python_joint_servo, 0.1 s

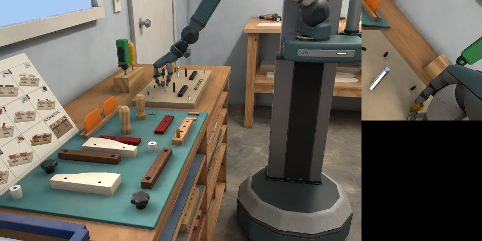R joints 79 48 99 -7 -1, 193 -612 840, 0 -6 -100, 20 -98 5, 8, tips 16 30 124, 17 62 125, 6 44 64. Torso joints 636. Base. Camera 1604 -181 1284, -89 -22 -39, -23 97 -3
arm.servo_j([1.380, 0.837, 1.729, -0.124, -0.019])
arm.gripper.move(0.008)
arm.move_thumb(0.016, 0.030, 0.124)
arm.move_index(0.017, 0.062, 0.125)
arm.move_middle(0.006, 0.044, 0.064)
torso.move(0.636)
base.move(0.000, 0.000, 0.000)

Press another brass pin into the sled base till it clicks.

arm.servo_j([1.381, 0.836, 1.728, -0.123, -0.019])
arm.gripper.move(0.010)
arm.move_thumb(0.015, 0.029, 0.124)
arm.move_index(0.015, 0.065, 0.125)
arm.move_middle(0.006, 0.044, 0.070)
